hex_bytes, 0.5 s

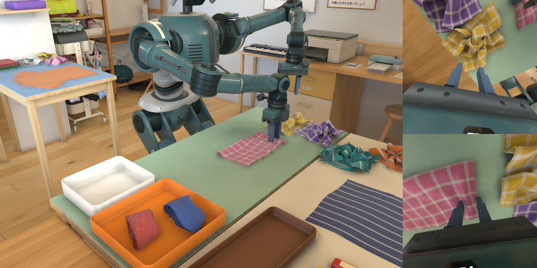R 266 551 1145, 0 100 1, 69 -1 72, 29. L 360 436 1333, -1 100 0, -100 -1 -2, 35. Base. Camera 565, 0 42 91, 100 1 0

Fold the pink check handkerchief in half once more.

8067FE80180B8087FCB0C800800800800800800AE1800800800
